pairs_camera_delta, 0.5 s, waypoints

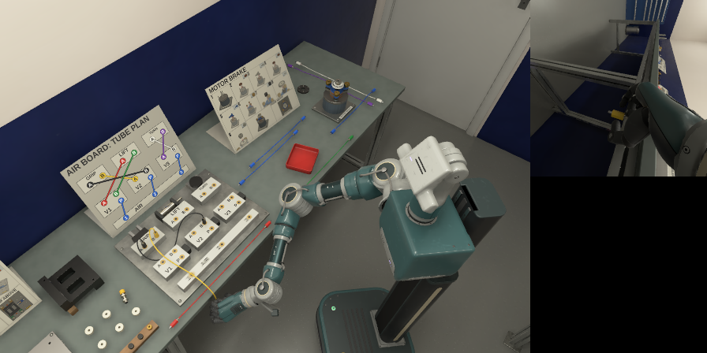R -168 445 1381, -64 0 76, -58 65 -49, 17, tips 17 24 107, 17 69 108, 6 43 74, -10 41 66, -21 39 59. Base. Camera 2100, 0 -62 -79

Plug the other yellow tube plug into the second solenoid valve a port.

position x=+1 y=+0 z=+0 rotation rx=+0.0 ry=-0.1 rz=+0.0 grip=-7 thumb thumb_x=+0 thumb_y=+5 thumb_z=+0 index index_x=+0 index_y=-6 index_z=+0 middle middle_x=+0 middle_y=+1 middle_z=+0 little little_x=+0 little_y=+0 little_z=+0 | base forward=+0 left=+0 turn_left=+0.0
